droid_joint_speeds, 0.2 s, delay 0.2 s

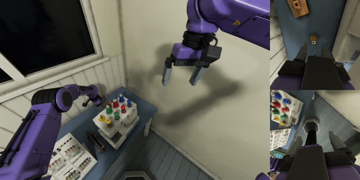R joints 152 41 68 98 7 -133 104, 388 -169 1320, 0 0 -100, 0 -100 0, 94. L joints 106 8 1 58 11 -57 -36, 620 305 857, -1 0 -100, -73 -69 1, 50. Torso joints 799. Base. Camera 133 -2 1520, 73 -2 -68, -3 -100 0

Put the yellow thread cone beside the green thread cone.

[0.00, -0.01, 0.00, 0.00, 0.00, 0.00, 0.00, 0.00, -0.06, 0.01, 0.01, -0.06, 0.00, 0.00, -0.01, 0.47, 0.000, 0.000, 0.000, 0.00]
